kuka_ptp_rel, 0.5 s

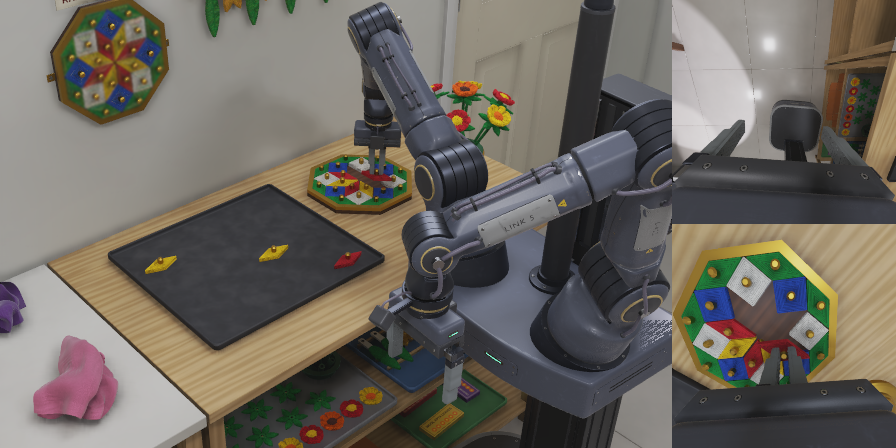R joints 100 37 -20 84 30 45 -2, -124 -650 63, 0 0 -100, -76 65 0, 11. L joints -16 20 3 102 -22 66 29, 422 140 280, 0 0 -100, 0 -100 0, 110. Torso joints 532. Base. Camera 1109 868 1189, -49 -67 -55, -81 59 0

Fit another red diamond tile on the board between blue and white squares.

R: PTP_REL {A1 0.43, A2 2.67, A3 0.90, A4 -0.49, A5 1.04, A6 -2.10, A7 -0.70}
R: GRIP(7.1)
